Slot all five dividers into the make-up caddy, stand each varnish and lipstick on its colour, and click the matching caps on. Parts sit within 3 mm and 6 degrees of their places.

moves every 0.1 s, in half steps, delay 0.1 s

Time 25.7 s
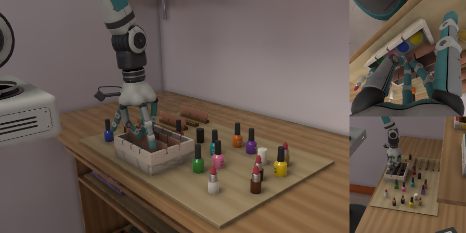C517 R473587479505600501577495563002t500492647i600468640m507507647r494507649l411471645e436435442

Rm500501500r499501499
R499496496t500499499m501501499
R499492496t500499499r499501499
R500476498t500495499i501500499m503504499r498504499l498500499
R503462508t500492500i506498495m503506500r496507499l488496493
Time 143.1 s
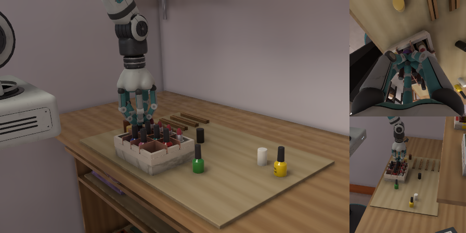C517 R471580490500600500575500434012t500487646i513495645m508511646r492512646l487496646e433435443

Rt500499500i501500500m500501500r499501500
R500500498t500497500i503499500m502502500r498502500l497499500
R500496498t500496500i505498500m503503500r497503500l496498500
R500490498i504499500r498502500l497499500
R499474496t500497500i502499501l498499500
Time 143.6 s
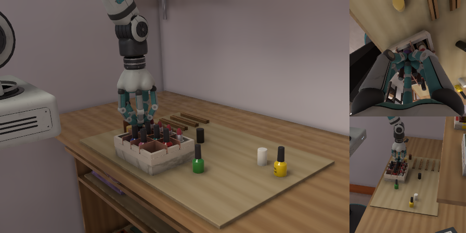C517 R471581490500600500575500434017t500484646i515495645m510513646r491514646l485495646e433435444

R503460492i501500501m501502500l498500500
R524458472i501500501r499501501
R550464451
R566478436
R569490432
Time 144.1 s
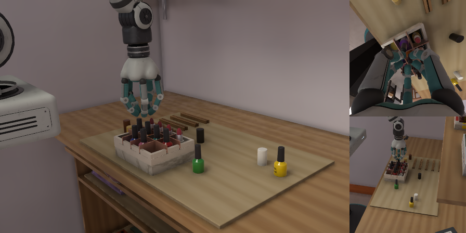C517 R476572485500600500575501434024t500480646i519494646m512516646r489516646l481494646e431432436

R569496430l500500501
R569500430
R569504430
R569508432
R565518432
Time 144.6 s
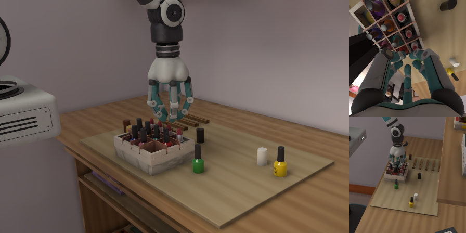C517 R496571466499600501575501434024t500480646i519494646m512516646r488516647l481494647e438433430

R560528439
R542536456
R523538475
R509524489
hold
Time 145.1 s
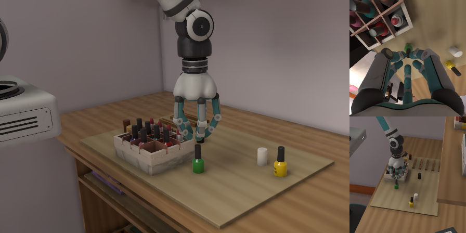C517 R510579453499600501575501434024t500480646i519494646m512516646r488516647l481494647e450438429

hold
hold
hold
hold
R500520498t500503500i497501500m498498500r502497500l504501500
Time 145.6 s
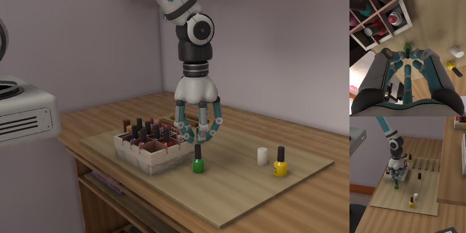C517 R510580453500600500575500434024t500480646i519494646m512516646r488516647l481494647e451438429

R500540498t500505500i496501500m497497500r503496500l505502500
R500534498i496501500m497497500r503496500l506502500
R498514498t500505500i495501500m498496500r503495499l505502499
R496502499t500504500i496501500m498496500
Rt500501499i498501499m499498499r502498498l504501498
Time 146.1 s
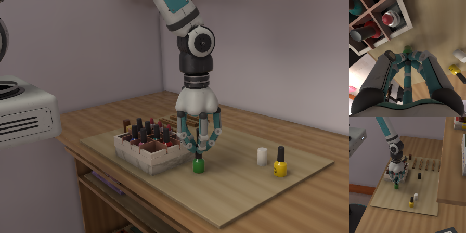C517 R510587453500600500575500434014t500486647i514495647m509513647r491512647l486496647e455441431

Rt500504497i493503495m496494496r505493495l509502495
R500496498t500506496i490503494m494492494r507491494l512503494
R496478499500498500500m495493495r506492495l510503494
R486458502500494500500
R467442507500488500500
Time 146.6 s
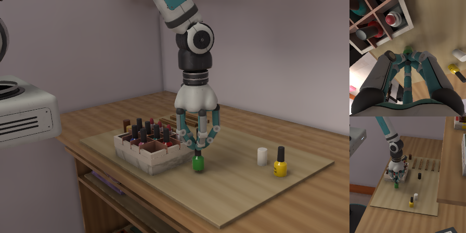C517 R509584453500600500576500435011t500486646i513495646m508511646r493511646l488496646e454440430

R449434509500482500500
R437432511500478500500t500506496i490504494m494493495r505492495
R431436514500478500500t500507496i489504493m494492494r506491494l511504493
R428444516500478500500t500508495i487505492m493491493r507489493l513504492
R429452514500478502500m492490493r507489492
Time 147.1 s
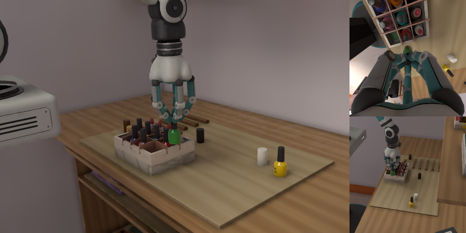C517 R494567456501600500586499450011t500487645i513495646m508511645r493510646l488496646e434430425

R441470510500484502500t500508495
R459488508500490502500
R478496503500494502500
Rt500507496i489504493m494493494r506491494l511503493
Rt500505498i491503495m495494496r504493496l509503495
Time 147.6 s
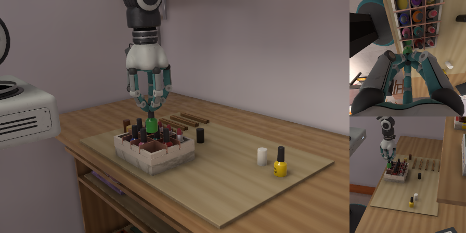C517 R482561459500600500592500460010t500487645i513495646m508511645r493510645l488496646e421427420

hold
R500502498
R500514498
R500528498
R502542500
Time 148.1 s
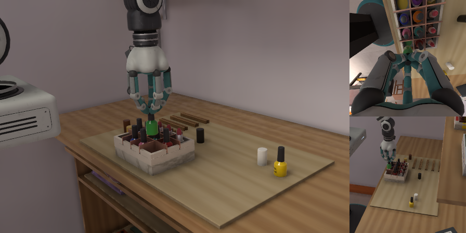C517 R482564459500600500592500460011t500487646i513495646m508511645r492510646l488496646e422427421

R500552498
R500552498
R500548498t500507496i489503494m494493495r506491494l511503494
R500536498t500508495i488504493m494492494r506490493l512504493
R497524496t500507496i490503494m495493495r505491494l511503494
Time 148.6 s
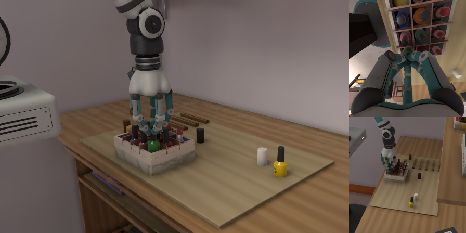C517 R482578459499600500592500460011t500487646i513495646m508511645r492510646l488496646e433430428

R497512496t500505497i491503495m495494496r504493495l509503495
hold
R500498498
hold
Rt500504498i493502496m497495497r503494497l507502496
R500500498t500501499i498501499m499498499r501498499l502501499
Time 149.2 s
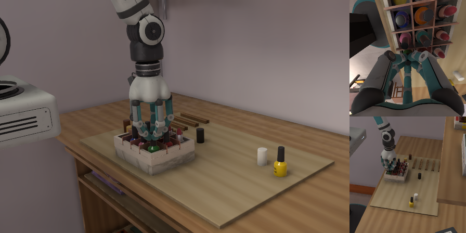C517 R482580459500600500592500460011t500487645i513495646m508511645r492511645l488496646e436432430

Rt500499500i501500500m500501500r500501500l499500500
R500500498m500501500
R500500498t500499500i501500500m500501500r499501500l499500500
Rt500499500m501501500
Rt500497500i503499500m502502500r498502500l497499500
R500498498m502502500
R500492498
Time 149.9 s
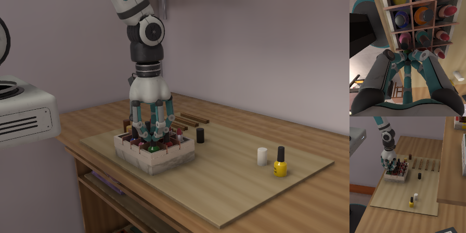C517 R482580459500600500592500460017t500483646i516495646m510514646r491513646l485496646e436432430

R499474496t500498500r499502500l497499500
R505458495i502500500m501501500r499502500l497499500
R535458489500504500500t500498501m501501501r499502501
R568466482500510500500m501501501r499502501
R590480479500512500500i501500501
